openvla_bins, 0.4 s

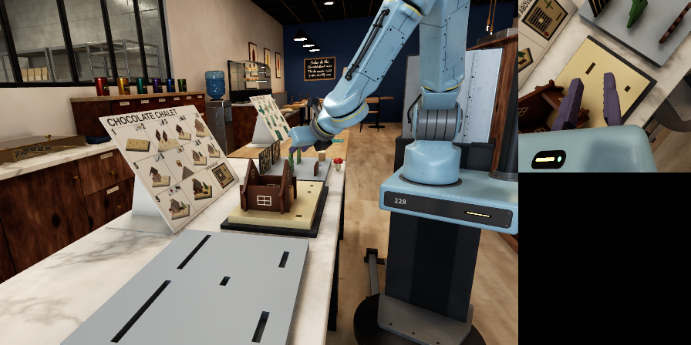R 121 -68 849, -38 42 82, 87 -15 47, 29. Base. Camera 1132, -5 -96 -27

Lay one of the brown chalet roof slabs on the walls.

104 120 174 122 185 139 101 128 128 128
